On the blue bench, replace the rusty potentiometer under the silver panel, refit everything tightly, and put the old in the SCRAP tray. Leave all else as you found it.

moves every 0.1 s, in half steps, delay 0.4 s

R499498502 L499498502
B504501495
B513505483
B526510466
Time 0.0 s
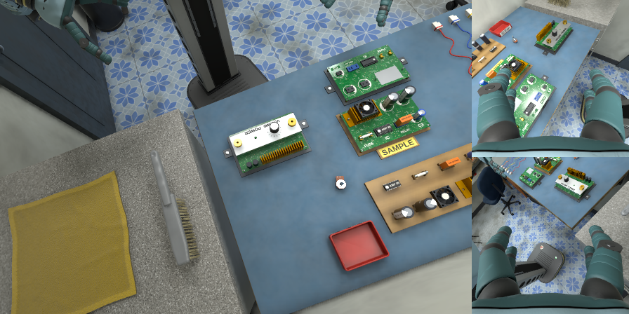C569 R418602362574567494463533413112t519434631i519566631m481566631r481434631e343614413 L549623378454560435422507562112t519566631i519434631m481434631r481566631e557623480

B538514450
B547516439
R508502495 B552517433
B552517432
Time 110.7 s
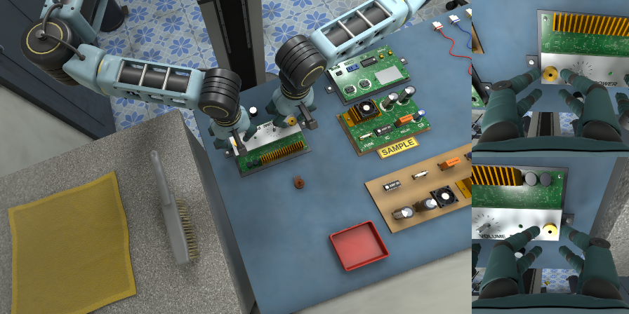C569 R476653318496600508412500453029t518477631i519523631m481522631r481478631e406587336 L511653330496600507412500453027t519522631i519478631m481478631r481522631e574603373

R499500502
hold
hold
hold
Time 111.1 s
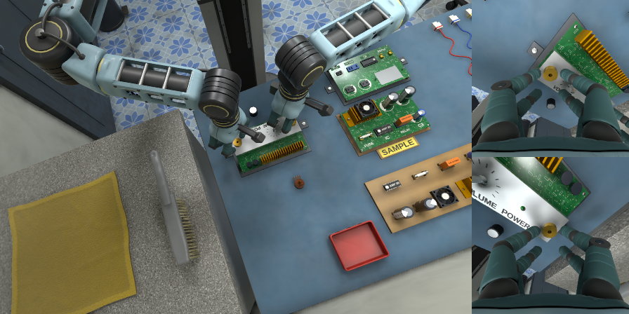C569 R474653316492600504451500413029t518477631i519523631m481522631r481478631e406586336 L509653328492600504452500412027t519522631i519478631m481478631r481522631e573605373

R499498502t500505500i500495500m500495500r500504500 Lt500495500i500505500m500504500r500496500
L499498504501502498500
R498498501499502498500t500505500m500495500r500504500 Lt500495500m500504500
R499498504499506498500t500505500i500495500m500495500r500504500 L501500504500506500500t500495500i500505500m500504500r500496500
R501498504500520500500t500501500i500495500r500504500 L503500505500520500500t500499500i500501500m500504500r500496500
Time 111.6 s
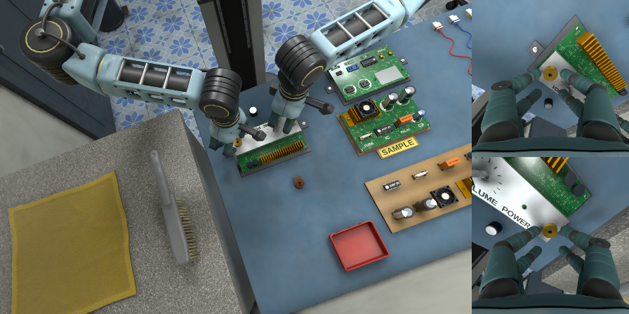C569 R474653316492600504452500412029t518477631i519522631m481522631r481478631e406586336 L509653328492600504453500412027t519522631i519478631m481478631r481521631e573605373

R502498507500540500500i500498500m500499500r500502500 L504500507500540500500t500498499i500502499m500501500r500499500
R507498511500574500500t500505498i500494498m500495498r500505498 L507500511500574500500t500494497i500507497m500505498r500495498
R511498512500604500500t500510496i500489495m500489495r500510496 L511498514500604500500t500490496i500513495m500511496r500489496
R515498513500626500500t500512495i500485493m500485493r500514494 L515498513500624500500t500488495i500516493m500514494r500487494
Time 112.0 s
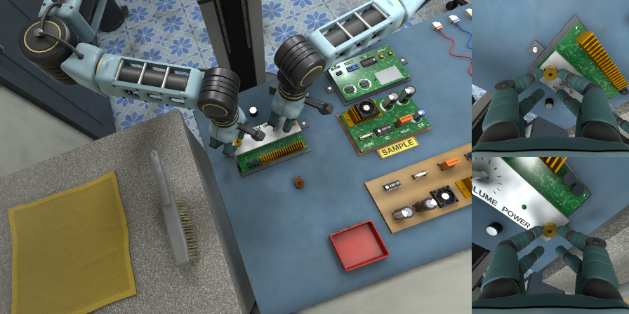C569 R474653316493600504449500414019t518482632i519517631m481515631r481483631e405586336 L509653329493600504449500414018t519517632i519483631m481484631r481516631e573605373

R518498510500634500500t500511496m500489495 L517498511500634500500t500489496i500515494r500490496
R519498506500636500500t500511496i500485494e500500500 L521498506500636500500i500516494
R520498502500638500500 L520498502500638500500m500504498
R520498497500638500500 L521498498500638500500
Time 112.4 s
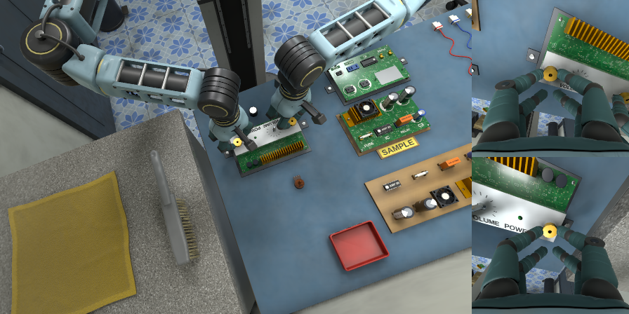C569 R476653318496600507411500453015t518484631i519515630m481506627r481492628e405588336 L511653330496600507412500453015t519516630i519484630m481493628r481507628e573603373

R519498493500638500500 L518498495499638502500
R516498490500638500500 L517498491499638502500
R512498487500638500500 L514498488500638500500
R509498484500638500500 L511498484500638500500
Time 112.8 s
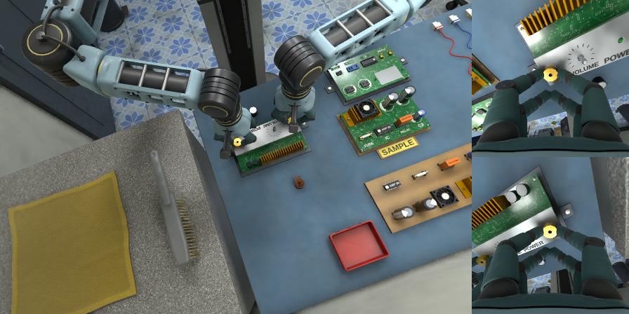C569 R479653318502600508403500524015t518484630i519515630m481505627r481493627e405588336 L514653331502600508403500523015t519516630i519484630m481494627r481507627e574600372

R505498483499638502500 L507498483500638500500
R501498482499638502500 L501498482500638500500
R497498482500636500500 L499498483498636499500
R494498484498626499500 L494498484498626499500
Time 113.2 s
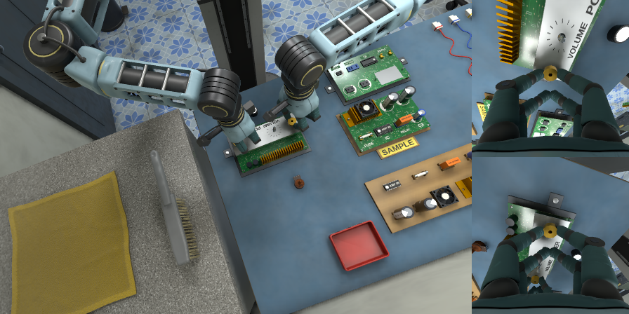C569 R482653316508600504462500592015t518485630i519516631m481505627r481493627e405589336 L517653328507600503461500592015t519516630i519484631m481494627r481506627e575596371

R493498488498612499500 L493498488500612500500
R492498491500584500500 L494498492500584500500
R495498494500556500500 L495498494500558500500
R496498499500530500500 L496498499500532500500
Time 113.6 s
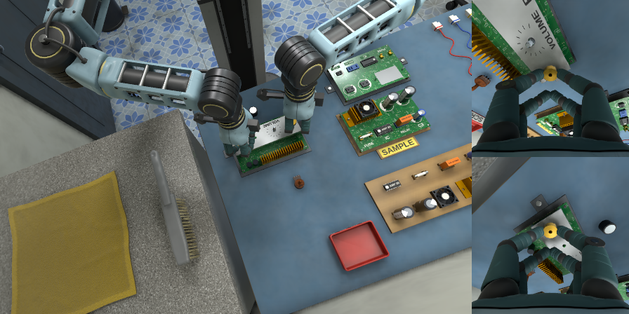C569 R482653312508600498532500595015t518485630i519516631m481505627r481493627e405589337 L517653325508600497532500595015t519515630i519484631m481494627r481506627e575594371

hold
hold
hold
Ri499483493
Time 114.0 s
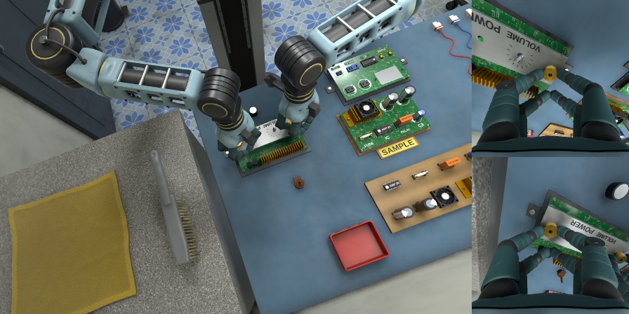C569 R481653311506600494574500568015t518485630i519516631m481505627r481493627e405590337 L516653323506600494574500567015t519515630i519484631m481494627r481506627e575593371

Rt500507497i500487495m500496498r500504498 Lt500492498i501513496m500503499r500497499
R499498502500496500500t500502500i500496499m500499500r500501500 L501498502500496500500t500497500i500504499m500501500r500499500
R501498502500488500500t500499500i500501500m500501500r500499500 L501498502500488500500t500501500i500499500m500499500r500501500
R503498505500464500500t500497500i500503500m500503500r500497500e502492499 L505498506500464500500t500503500i500497500m500497500r500503500
R506498508499436502500t500495500i500505500m500505500r500495500 L505498510500436500500t500505499i500495499m500495500r500505500
R508498515499404502500 L508498515500402500500t500506500i500495500m500490502r500510502
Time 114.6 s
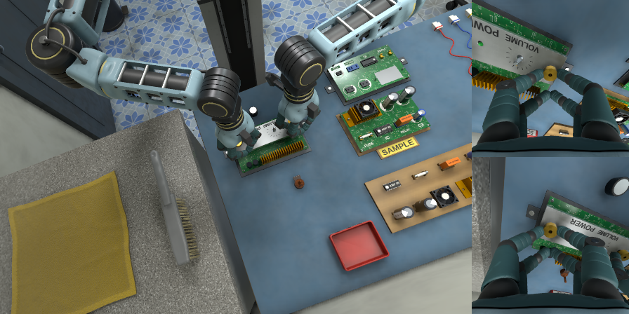C569 R481653311506600494575500567015t518484630i519516631m481505627r481493627e405590337 L516653323506600494575500566015t519516631i519484631m481494627r481507627e575593371

R506498521500378500500t500498500 L507498519500378500500t500503500i500497500m500489503r500510503
R503498524500364500500t500499500m500507502r500494502 L504498522500364500500m500491503r500509503
R499498523501358498500m500509503r500493503 L499500523500358500500m500494502r500506502
R496500522500358500500m500509503r500493503 L495500524500356500500m500496501r500504501
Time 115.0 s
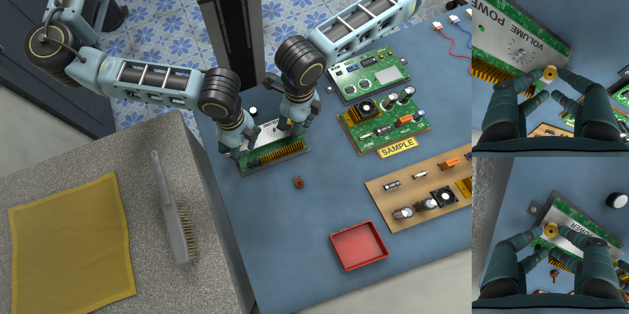C569 R481653311507600496556500583024t518480631i519520631m481509627r481489628e405589336 L517653324507600496556500583023t519520631i519480631m481490627r481510628e575593371

R492500521500356500500t500499500m500507502r500494502 L492500521500356500500
R486500519500356500500 L486498519500358500500
R483498516500356500500 L483498516500358500500
R480498513500356500500 L480498513500356500500r500501500
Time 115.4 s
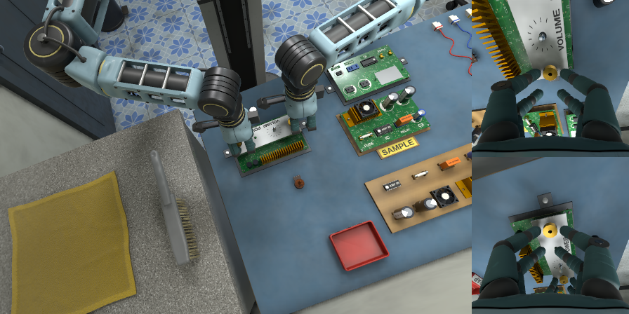C569 R482653315508600503468500595027t518479631i519522631m481517630r481482630e405589336 L517653328508600503468500595027t519522631i519478631m481480631r481520631e575596371

R479498508500356500500r500499500 L479500508501356498500e493526504
R478498504500358500500 L480500504500356500500
R480500498500358500500 L480500498500358500500
R481500494500358500500 L481500494500358500500
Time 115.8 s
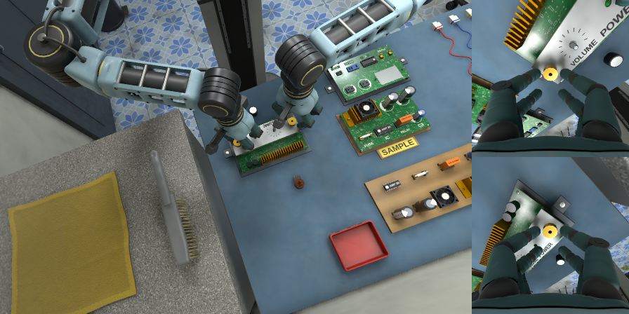C569 R480653318504600507411500546028t518478631i519522631m481521631r481479631e405589336 L515653330503600507412500547027t519522631i519478631m481478631r481521631e575598372

R484500491500364500500e502488499 L482500490500364500500
R486498492500388500500 L486498492500388500500
R492498493500418500500 L491498495500418500500
R495498496500452500500 L497498497500452500500
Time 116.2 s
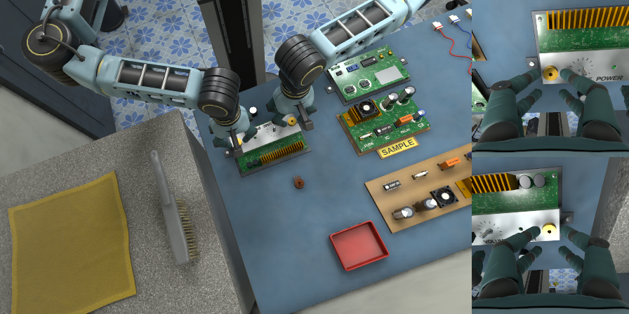C569 R476653318496600507412500453028t518478631i519522631m481521631r481478631e405588336 L511653330496600507412500453027t519522631i519478631m481478631r481522631e573603373

hold
L499500502
hold
hold
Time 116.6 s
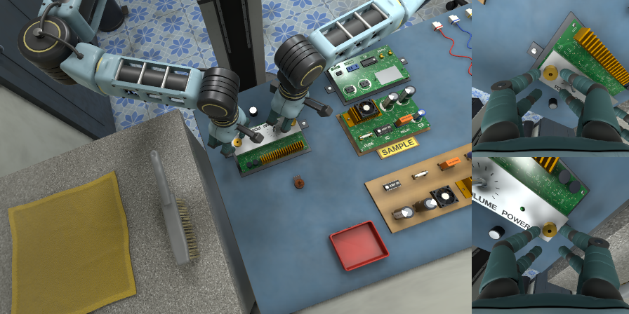C569 R474653316493600504450500413028t518478631i519522631m481521631r481478631e405586336 L509653329493600504450500413027t519522631i519478631m481478631r481522631e573605373

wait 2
Rt500504500i500495500m500496500r500505500 Lt499496500i500505500m500504500r500496500
R501500504 L500498500500502500500
R501500504500502500500t500504500i500495500r500505500 Lt500496500i500505500m500504500r500496500
R501500504500506500500t500504500i500495500m500496500r500505500 L499498502500506500500t500495500i500505500m500504500r500496500
R503498505500520500500t500504500i500499500 L501500504500520500500t501500500i500500499m500504500r500496500
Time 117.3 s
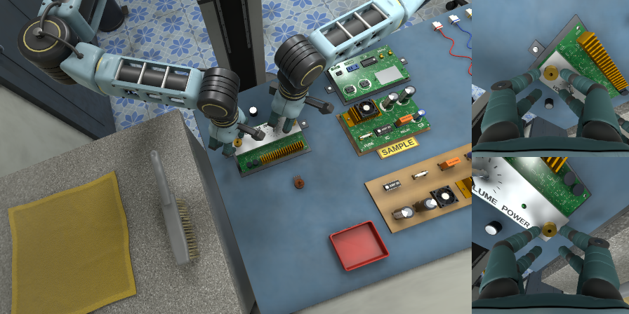C569 R474653316493600504452500412028t518478631i519522631m481521631r481478631e405586336 L509653329493600504453500412027t519522631i519478631m481478631r481522631e573605373

R504498507500540500500t501500500i500498499m500501500r500501500 L504500507500540500500t500499500i500502499m500501500r500499500
R508500509500574500500t500504499i500492497m500495499r500505498 L509500511500574500500t500495498i500508497m500505498r500494498
R511500512500604500500t500507497i500485494m500489496r500511495 L513498512500604500500t500491496i500514495m500511495r500489495
R516498511500624500500t500510496i500483493m500486494r500514494 L515498513500624500500t500489496i500516494m500514494r500486494
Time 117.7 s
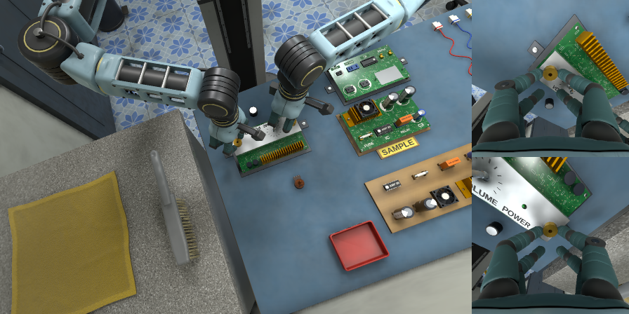C569 R474653316493600504450500413019t518482631i519518632m481517631r481484631e405586336 L509653328493600504450500413019t519517631i519482631m481483631r481517631e573605373

R517498511500634500500 L518498510500634500500
R519498506500638500500t500511496i500483494m500493497r500507497 L519498506500636500500i500516494m500506498r500494498
R520498502500638500500e500500500 L520498502500638500500
R520498497500638500500 L520498497499638502500
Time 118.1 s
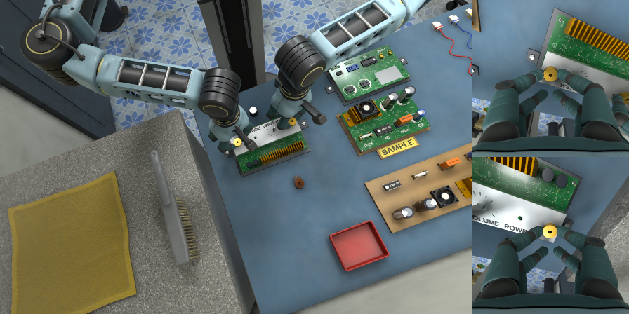C569 R476653318496600507412500453015t518484631i519515631m481508628r481493627e405587336 L511653330496600508412500453015t519516630i519484630m481493627r481507627e573603373

R518498495500638500500 L518498495499638502500
R516498490500638500500 L517498491500638500500
R514498488500638500500 L514498488500638500500
R511498484500638500500 L511498484500638500500
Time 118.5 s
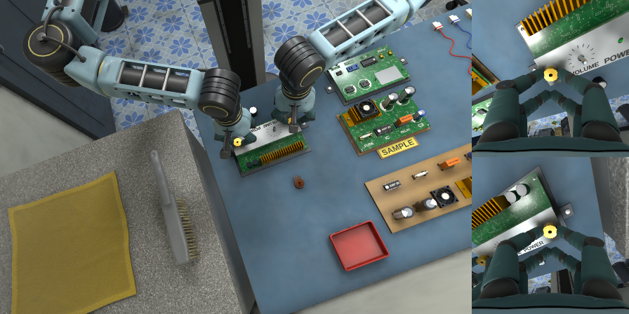C569 R479653318503600508406500534015t518484630i519515631m481507627r481495627e405588336 L514653330503600508406500534015t519516630i519485630m481494627r481506627e574600372

R507498483500638500500 L507498483500638500500
R501498482498638499500 L503498482498638499500
R497498482498636499500 L499498483500636500500
R494498484500626500500 L496498484500626500500
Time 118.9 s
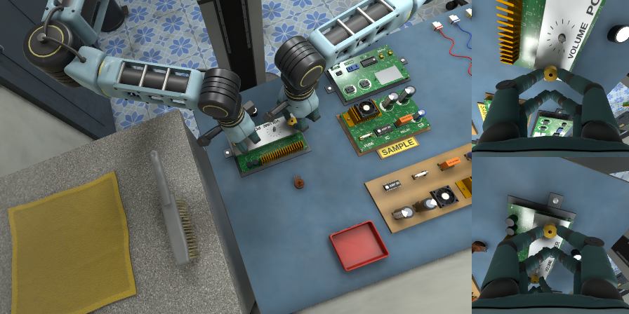C569 R482653316507600504452500588015t518484630i519515631m481507627r481495627e405589336 L517653328507600504452500588015t519516630i519485630m481494627r481506627e574597372

R493498488500612500500 L493498488500612500500
R494498492500584500500 L494498492499584502500
R495498494500558500500 L495498494500558500500
R496498499500530500500 L499498498500530500500
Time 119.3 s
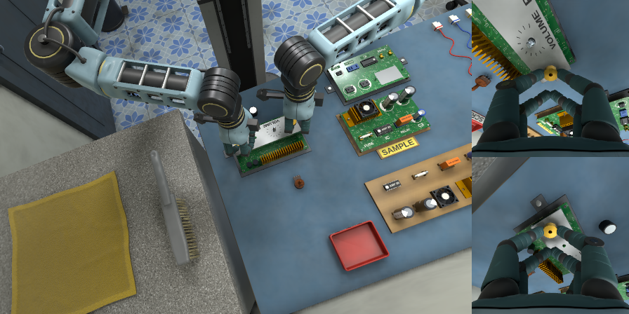C569 R482653312508600497541500591015t518484630i519516631m481507627r481495627e405589337 L517653324508600497541500591015t519516630i519485631m481494627r481506627e575594371

Rt501507498i500488495m500499500r500501500
Rt501504499i500492497m500503501r500497501
hold
L501498502
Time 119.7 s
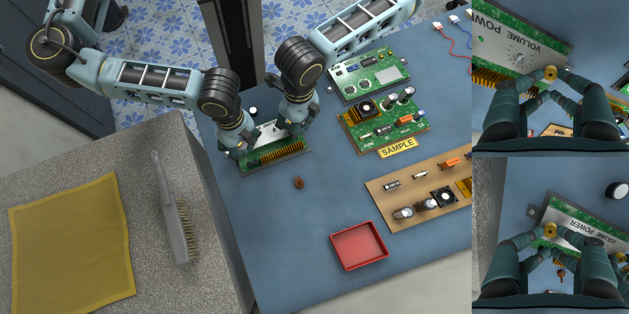C569 R481653311506600494574499567015t518484630i519516631m481507627r481495627e405590337 L516653323506600494574500567015t519516630i519485631m481494627r481506627e575593371

L499498502500500500500
hold
hold
hold
L499498502500500500500
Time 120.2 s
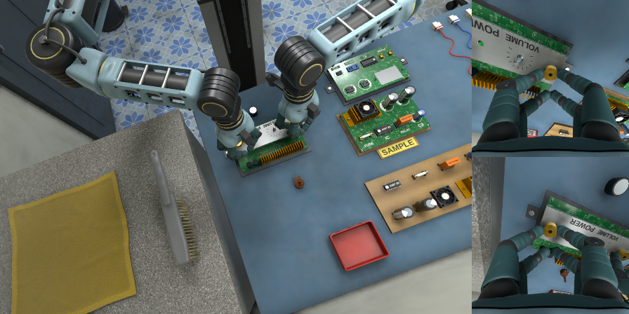C569 R481653311506600494575500566016t519484631i519516631m481509628r481492628e405590337 L516653323506600494575500566015t519516630i519485631m481494627r481506627e575593371

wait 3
Ri501492497
R501498502500496500500t500502499i500496499 L501498502500494500500t500496499i500507498m500502499r500498499
R501498502500490500500t500499500i500501500 L503498503500486500500t500501500i500499500m500499500r500501500
R503498505500466500500t500498500i500502500m500503500r500497500 L505498506500462500500t500502500i500498500m500497500r500503500
R505498510500436500500t500496500i500504500m500505500r500495500 L507498511500436500500t500504500i500496500m500495500r500505500
R506498514500402500500t500495500i500506499m500508501r500491501 L508498515500404500500t500504499i500496499
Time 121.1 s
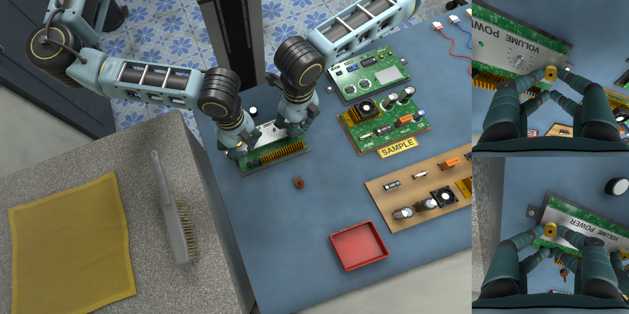C569 R481653311506600494575500567016t519484631i519516631m481510628r481492628e405590337 L516653323506600494575500566015t519516631i519485631m481494627r481506627e575593371

R507500519500378500500t500497500m500508502r500491502 L507498519500378500500t500503500i500497500
R504500522498364499500i500502500m500507502r500492502 L504498522500364500500t500501500m500495501r500505501
R501500523498358499500m500505502r500494502 L499500523500358500500m500492502r500507502
R495498524500356500500 L495500524500358500500i500499500m500492503r500508503
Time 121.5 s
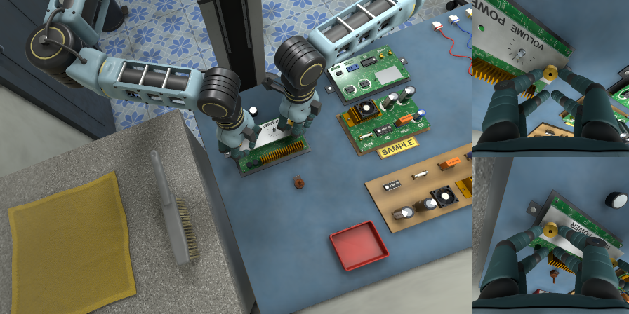C569 R482653311507600496556500583023t519480631i519519631m481513628r481489628e405590337 L517653324507600496556500583022t519519631i519481631m481490627r481510627e575593371

R491498522500356500500m500502501 L491500522500356500500t499501500m500493502r500507502
R486498519500356500500 L486498519500356500500m500495502r500505502
R483498516500358500500m500501500 L483498516500356500500
R482498511500358500500r500499500 L482500511500356500500
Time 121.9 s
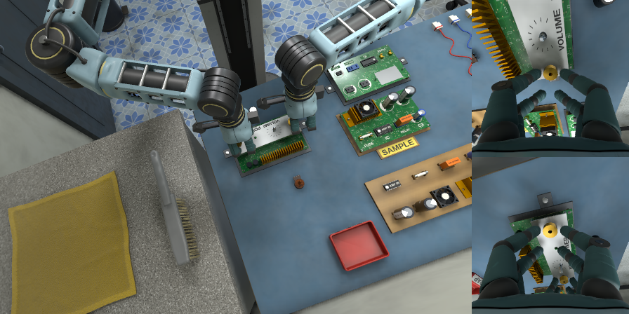C569 R482653315508600503468500595028t519478631i519522631m481521631r481479631e405590337 L517653328508600503468500595026t519521631i519479631m481483629r481517629e575596371

R479500508500356500500 L479500508500356500500
R480500504500356500500e505486497 L478500504500356500500
R479500500500356500500 L479498500500358500500
R481498494500358500500 L481498494501360498500
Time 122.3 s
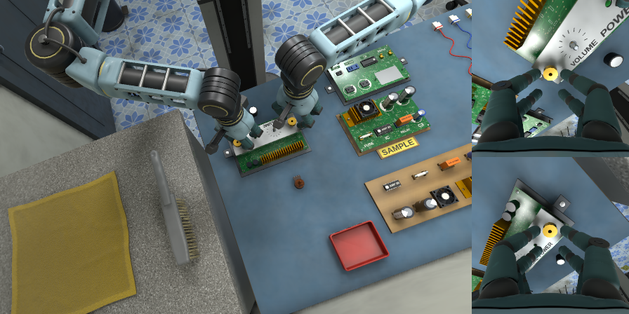C569 R479653318503600508407500537028t519478631i519522631m481522631r481479631e405589337 L515653330503600508407500537027t518522631i519478631m481478631r481521631e574599372

R482498490500364500500 L484498491500364500500
R486498490500388500500 L486500492500388500500
R490498493500418500500 L492500493500418500500
R495498496500452500500 L495500496500452500500
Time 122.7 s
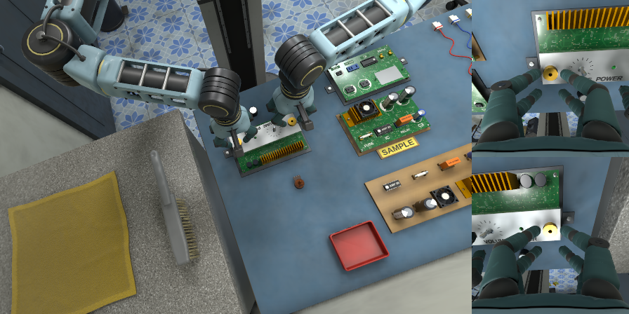C569 R476653318496600507412500453028t519478631i519522631m481522631r481478631e405587336 L511653330496600507412500453028t518522631i519478631m481478631r481522631e574603373

hold
hold
L499498502
hold
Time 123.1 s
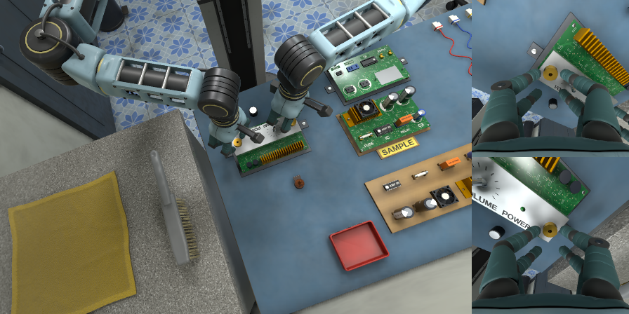C569 R474653316493600504450500413028t519478631i519522631m481522631r481478631e405587336 L509653328493600504450500413028t518522631i519478631m481478631r481522631e573605373

Rt500505500i500494500m500495500r500504500 Lt500496500i500504500m500505500r500495500
hold
R499500502500502500500t500505500m500495500r500504500 L499500504500502500500i500504500m500505500r500495500
Rt499500500i500495500m500495500r500504500 Lt500496500i500504500m500505500r500495500
R501500504500506500500t500499500i500499500r500504500 L501500504500506500500i500504500
R501500504500520500500t500502500i500497499m500499500r500501500 L503498505500520500500t500499500i500502499m500502499r500497499
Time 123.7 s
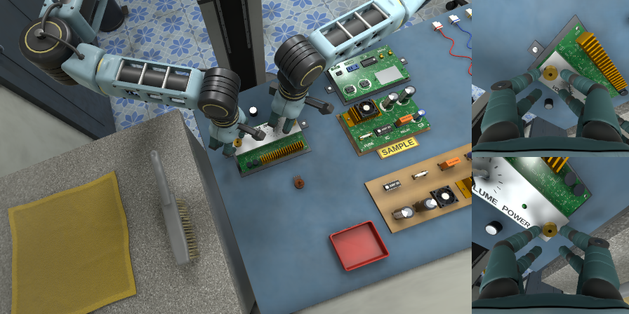C569 R474653316493600504453500412026t519479631i519521631m481521631r481478631e405587336 L509653328493600504453500412026t518521631i519479631m481479631r481521631e573605373

R504500507500540500500t500507498i500492497m500494498r500506498 L504498507500540500500t500496498i500508497m500507497r500492497
R507500511500574500500t500510496i500485494m500489495r500511495 L507500511500574500500t500492496i500514494m500513494r500487494
R512500514500604500500t500512496i500482493m500486494r500514494 L511500512500604500500t500490496i500515494m500513494r500487494
R515500513500626500500t500510496r500510496 L516498511500624500500t500490497i500515495m500510496
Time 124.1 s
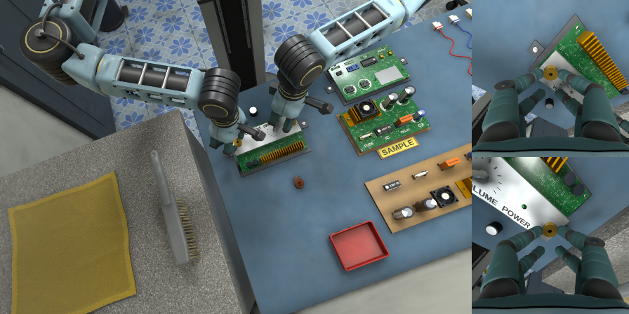C569 R474653316493600504450500413020t518481631i519517632m481515631r481484631e405587336 L509653329493600504450500413019t518518631i519483631m481485631r481514631e573605373

R518498510500634500500t500510497 L518498510500634500500
R519498506500636500500 L521498506500638500500i500515494
R520498502500638500500 L520498502500638500500
R520498497500638500500e500498500 L520498497500638500500
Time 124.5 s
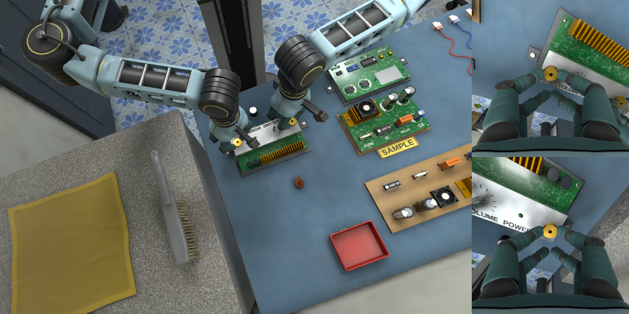C569 R475653317495600507422500437016t518484630i519516631m481506628r481492627e405588336 L510654330495600506422500437016t518516630i519484630m481493627r481506627e573603373

R518498495500638500500e504502499 L519498493500638500500
R516498490500638500500e500498500 L516498490500638500500
R512498487500638500500e504504499 L512498487500638500500
R509498484500638500500 L509498484500638500500
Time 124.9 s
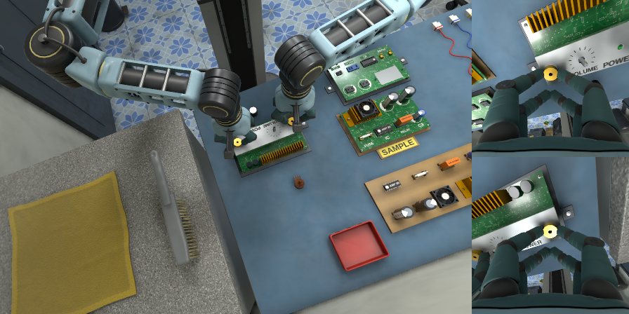C569 R479653318502600508403500524015t518484631i519516631m481506627r481493627e405589336 L514653331502600508403500524015t518516630i519484630m481494628r481506627e574599372

R505498483500638500500 L507498483500638500500
R501498482500638500500 L501498482500638500500
R497498482500636500500 L497498482500636500500
R494498484500626500500 L494498486500626500500
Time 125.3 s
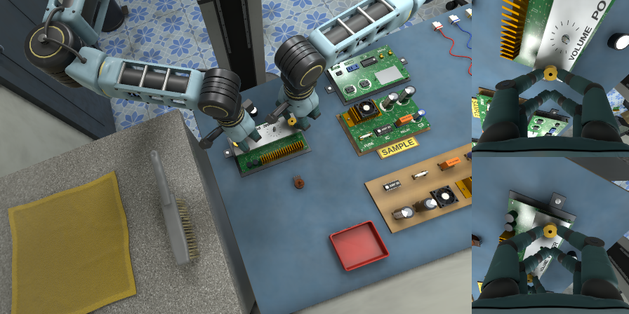C569 R482653316507600504452500588015t518484631i519516631m481506627r481493627e405589337 L517653328507600504452500588015t518516630i519484630m481494628r481506627e575596371

R493498488500612500500 L493498488500612500500
R492498491500584500500 L494498492500584500500
R495498496499558502500 L495498496500558500500
R496498499499530502500 L496498499500530500500t500493497i500513495m500504498r500496498
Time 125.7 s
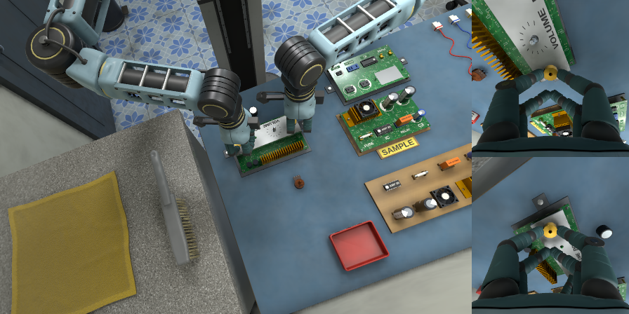C569 R482653313508600499523500597015t518484631i519516631m481506627r481493627e405590337 L517653325508600498523500597015t518516630i519484630m481494628r481506627e575594371

L499498502500514500500t500497499i500508497m500499500r500500501
R499498502 Lt500498499i500506498m500498501r500502501
hold
Lt500496499i500509497m500501500r500499500
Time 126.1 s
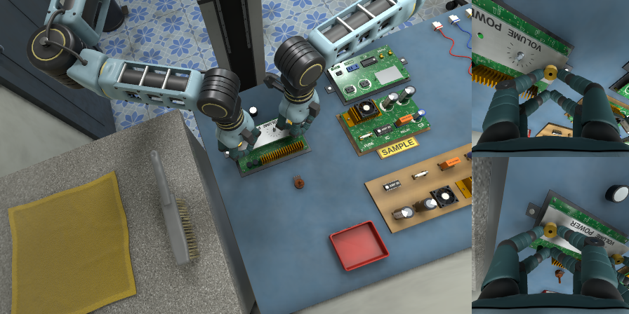C569 R481653311506600494573500568015t518484631i519516631m481506627r481493627e405591337 L516653323506600494573500569015t518516630i519484631m481494628r481506627e575592371

Rt500508497i500487495m500496498r500504498 Lt500497499i500508497
R499498502500496500500t500503499i500495498m500499499r500501499 L501498504500496500500t500499500i500503500m500501500r500499500
R501498504500488500500t500499500i500501500m500501500r500499500 L501498504500488500500t500501500i500499500m500499500r500501500
R504498507498466499500t500497500i500503500m500503500r500497500 L502498507500464500500t500504500i500497500m500496500r500504500
R505498510498436499500t500495500i500505500m500505501r500495501 L505500510500436500500t500505500i500496499m500495500r500505500
